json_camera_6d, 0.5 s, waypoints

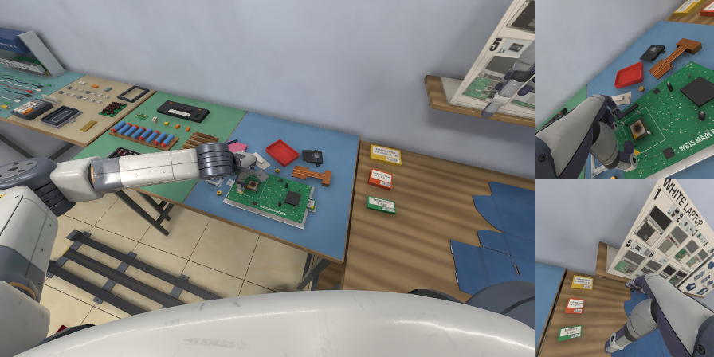R 416 -147 351, 0 59 81, 73 -55 40, 96, tips 15 -12 123, 21 106 124, 4 106 125, -13 107 122, -28 104 102. L -63 4 628, 0 59 81, -34 76 -55, 29, tips 16 -17 107, 16 -77 108, 6 -44 74, -10 -40 66, -21 -39 60. Base. Head -5 54. Camera 563, 0 -59 -81
{"right": {"position": [0.416, -0.147, 0.351], "rotation": [-0.685, -0.590, 0.428, 0.729, -0.553, 0.404], "gripper": 0.096, "thumb": [0.015, -0.012, 0.123], "index": [0.021, 0.106, 0.124], "middle": [0.004, 0.106, 0.125], "ring": [-0.013, 0.107, 0.122], "little": [-0.028, 0.104, 0.102]}, "left": {"position": [-0.063, 0.004, 0.628], "rotation": [0.939, 0.277, -0.203, -0.343, 0.760, -0.552], "gripper": 0.029, "thumb": [0.016, -0.017, 0.107], "index": [0.016, -0.077, 0.108], "middle": [0.006, -0.044, 0.074], "ring": [-0.010, -0.040, 0.066], "little": [-0.021, -0.039, 0.060]}, "base": [0.000, 0.000, 0.000], "head": [-0.089, 0.941]}

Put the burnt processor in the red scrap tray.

{"right": {"position": [0.416, -0.147, 0.351], "rotation": [-0.693, -0.584, 0.423, 0.721, -0.560, 0.409], "gripper": 0.096, "thumb": [0.015, -0.012, 0.123], "index": [0.021, 0.106, 0.124], "middle": [0.004, 0.106, 0.125], "ring": [-0.013, 0.107, 0.122], "little": [-0.028, 0.104, 0.102]}, "left": {"position": [-0.050, 0.008, 0.624], "rotation": [0.940, 0.272, -0.208, -0.342, 0.758, -0.555], "gripper": 0.030, "thumb": [0.016, -0.016, 0.107], "index": [0.016, -0.078, 0.108], "middle": [0.006, -0.044, 0.074], "ring": [-0.010, -0.040, 0.066], "little": [-0.021, -0.039, 0.060]}, "base": [0.000, 0.000, 0.000], "head": [-0.085, 0.940]}
